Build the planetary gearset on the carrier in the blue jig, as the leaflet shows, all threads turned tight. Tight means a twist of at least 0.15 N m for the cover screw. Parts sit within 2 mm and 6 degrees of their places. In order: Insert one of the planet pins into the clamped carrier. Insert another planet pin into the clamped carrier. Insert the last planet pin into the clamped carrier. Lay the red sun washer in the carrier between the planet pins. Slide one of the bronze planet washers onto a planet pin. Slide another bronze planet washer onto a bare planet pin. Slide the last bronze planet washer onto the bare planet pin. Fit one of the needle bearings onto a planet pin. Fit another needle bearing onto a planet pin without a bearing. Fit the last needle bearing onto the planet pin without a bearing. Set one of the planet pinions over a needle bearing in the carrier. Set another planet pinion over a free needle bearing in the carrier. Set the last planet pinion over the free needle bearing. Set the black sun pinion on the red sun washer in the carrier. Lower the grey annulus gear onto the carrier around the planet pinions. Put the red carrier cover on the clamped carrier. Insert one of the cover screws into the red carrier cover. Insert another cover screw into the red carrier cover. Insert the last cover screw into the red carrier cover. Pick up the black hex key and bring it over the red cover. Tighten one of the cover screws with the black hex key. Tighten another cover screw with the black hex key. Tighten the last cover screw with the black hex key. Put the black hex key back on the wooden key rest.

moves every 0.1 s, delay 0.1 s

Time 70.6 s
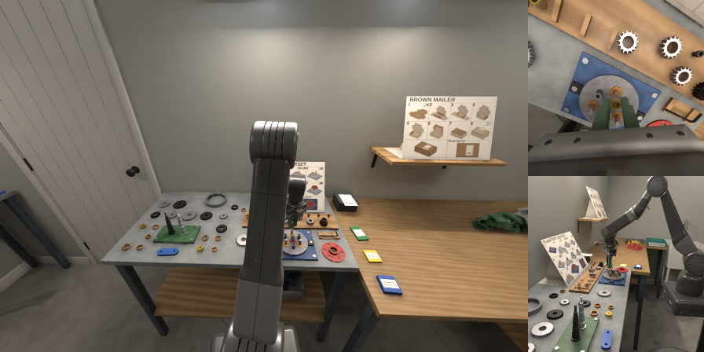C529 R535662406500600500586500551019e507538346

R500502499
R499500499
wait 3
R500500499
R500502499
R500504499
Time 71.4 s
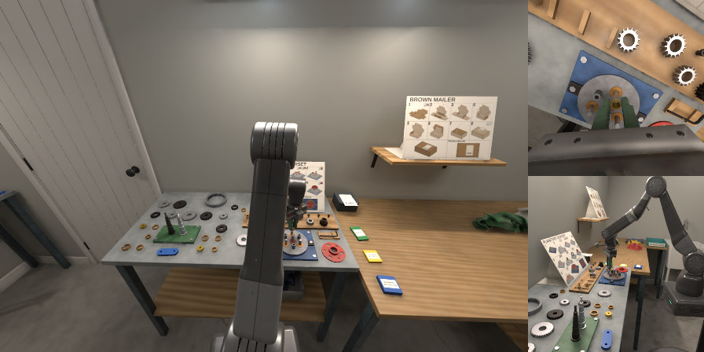C529 R535663406500600500586500551019e507538346

R499505499
R499505499
R499505499
R500505499
R500505499
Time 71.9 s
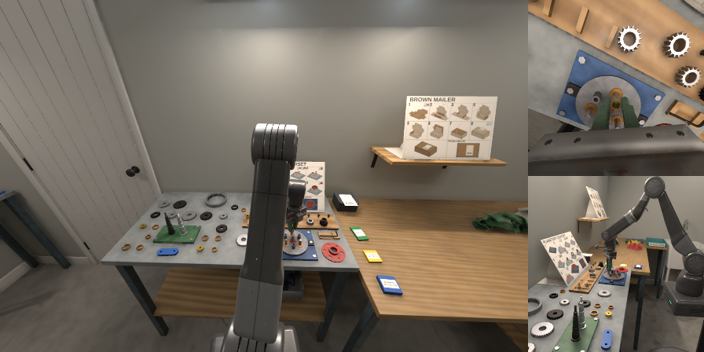C529 R535665406500600500586500551019e507540348

R500504498
R499504499
R499505499
R500505499
R500505499
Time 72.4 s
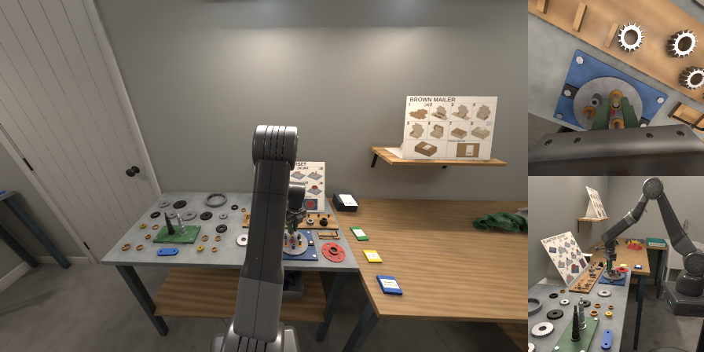C529 R535669406500600500586500551019e508541350

R500505499
R499505499500500500510
R499502499500500500509
hold
hold
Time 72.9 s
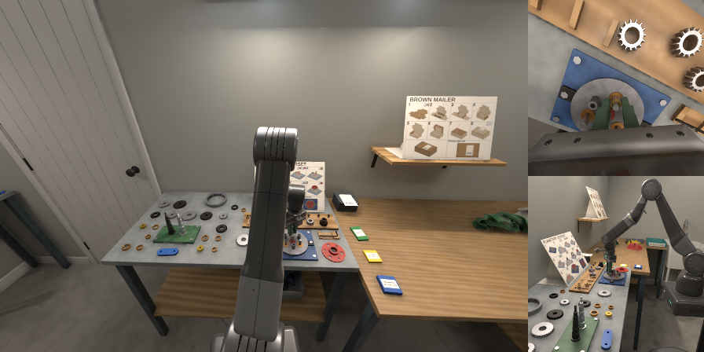C529 R535671406500600500586500551019e508542351

hold
hold
hold
hold
R500484499
R498470500
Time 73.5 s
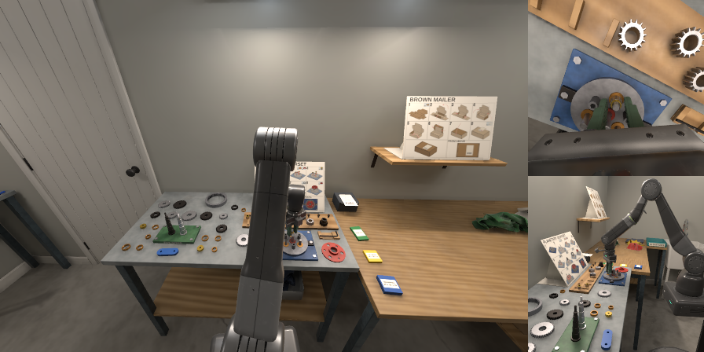C529 R535671406500600500586500551028e508542351

R487468505
R474476511500500500507
R464490517
R459503519
R457509520
